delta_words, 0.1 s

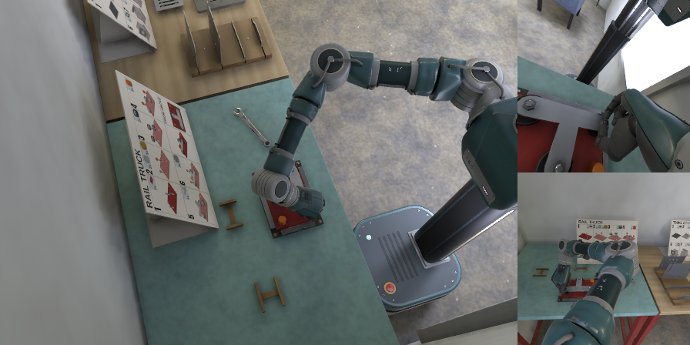R 129 1194 444, -1 100 0, 100 1 -1, 1, tips 17 34 106, 18 57 108, 6 43 66, -10 40 59, -21 40 54. Base. Camera 1245, 0 91 42, 100 0 0

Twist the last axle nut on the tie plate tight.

R left 2 near 1 cw 26 close 1t501507497i501492496m500500498r500501498l500501499 B500500500
